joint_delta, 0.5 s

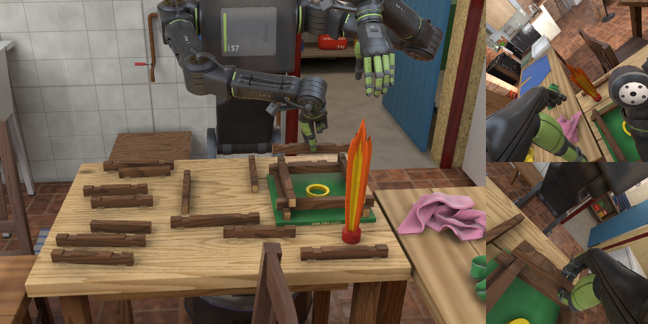R joints 75 -11 -86 58 113 -91 -115, 356 161 114, -1 22 -97, -100 0 1, 13, tips 15 32 124, 24 60 125, 6 60 125, -10 40 59, -21 40 53. L joints 72 57 -42 121 66 -102 50, 456 260 325, 0 0 -100, -100 -2 0, 96, tips 15 12 123, 21 -106 124, 4 -106 125, -13 -107 122, -28 -104 102. Torso joints 444. Base. Camera 1632 -93 733, -89 4 -46, 5 100 -1

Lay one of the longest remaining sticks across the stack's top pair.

R496478498437490489460487t502515495i499492497m499492497r499502498l500502498
